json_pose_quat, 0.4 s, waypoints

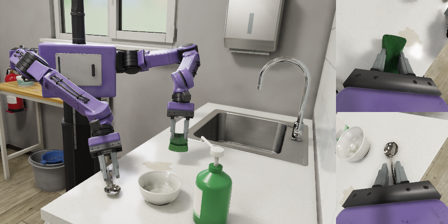R 709 103 933, 73 13 -67, 1 -99 -17, 23. L 589 347 990, 41 -13 -91, -32 -95 -1, 35. Camera 1435 57 1348, -92 27 -29, 26 96 5
{"right": {"position": [0.709, 0.103, 0.933], "rotation": [0.082, -0.915, 0.028, -0.395], "gripper": 0.023}, "left": {"position": [0.589, 0.347, 0.990], "rotation": [0.032, 0.963, -0.157, 0.216], "gripper": 0.035}}

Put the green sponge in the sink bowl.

{"right": {"position": [0.683, 0.094, 0.966], "rotation": [0.081, -0.916, 0.023, -0.391]}, "left": {"position": [0.572, 0.390, 0.991], "rotation": [0.019, 0.971, -0.101, 0.217], "gripper": 0.034}}
